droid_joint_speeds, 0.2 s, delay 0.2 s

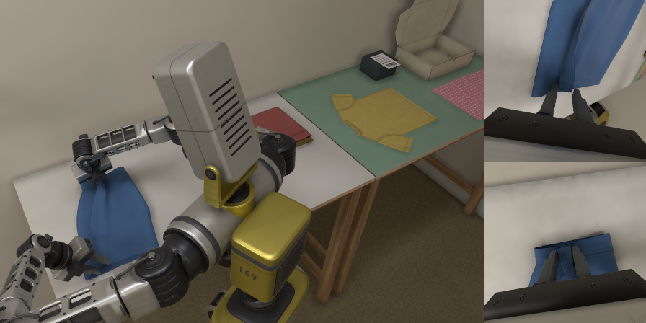R joints 85 -1 -107 44 -105 77 -107, 613 -75 28, 27 -29 -92, -40 -90 17, 28. L joints 70 59 -91 104 117 -64 8, 357 155 28, -26 -59 -77, -31 -70 64, 28. Torso joints 391. Base. Camera -341 577 1100, 39 -63 -67, -83 -56 4

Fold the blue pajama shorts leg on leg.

[-0.01, -0.04, 0.07, -0.07, 0.03, -0.12, 0.01, 0.75, 0.00, 0.04, 0.04, -0.12, 0.06, -0.11, -0.14, 0.74, 0.000, 0.000, 0.000, 0.00]
